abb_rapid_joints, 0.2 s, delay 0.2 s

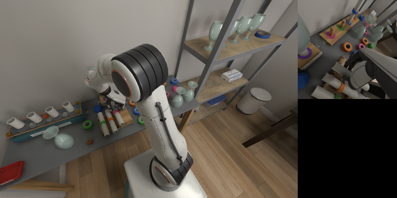R joints -20 19 109 -38 71 96, 540 135 97, -7 34 -94, 6 -94 -34, 26, tips 21 44 176, 34 91 178, 9 92 177, -14 58 83, -31 59 75. Torso joints 460. Base. Camera 11 123 763, 58 -28 -76, -44 -90 0
MoveAbsJ [-20.0,18.9,109.3,-37.7,70.7,95.8], vmax, fine, tool0;
g_MoveTo 26.1;
Set_thumb [21.2,44.0,176.0];
Set_index [34.2,90.9,178.0];
Set_middle [8.9,91.9,177.5];
Set_ring [-14.1,57.9,82.5];
Set_little [-30.6,58.5,74.8];
Set_torso [460.5];
Set_base [0.0,0.0,0.0];

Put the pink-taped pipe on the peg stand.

MoveAbsJ [-19.1,18.8,108.8,-36.4,71.7,92.8], vmax, fine, tool0;
g_MoveTo 11.2;
Set_thumb [27.1,87.0,158.0];
Set_index [30.5,67.1,169.9];
Set_middle [7.8,71.4,168.0];
Set_ring [-14.2,60.0,79.9];
Set_little [-30.6,59.7,72.3];
